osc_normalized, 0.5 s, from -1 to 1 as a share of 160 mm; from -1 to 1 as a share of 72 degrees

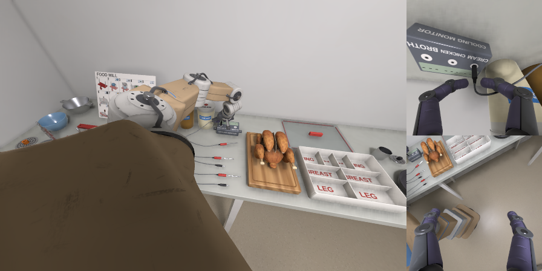R 285 -292 413, 36 38 -85, 48 -86 -18, 126, tips 0 -74 146, 0 74 147. L 420 679 70, 12 53 -84, -97 23 0, 20, tips 0 19 130, 0 -17 130. Base. Head 67 45. Camera 46 76 645, 27 65 -70, 92 -39 0

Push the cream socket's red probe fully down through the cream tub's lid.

[0.000, 0.000, 0.000, 0.000, 0.000, 0.000, -1.00, 0.000, 0.000, 0.000, 0.000, 0.000, 0.000, -0.054, -0.108, 0.088, -0.004, -0.016, 0.011, 0.67, 0.000, 0.000, 0.000, 0.000, 0.007, 0.004, 0.000, 0.000, 0.000, 0.000, 0.000]
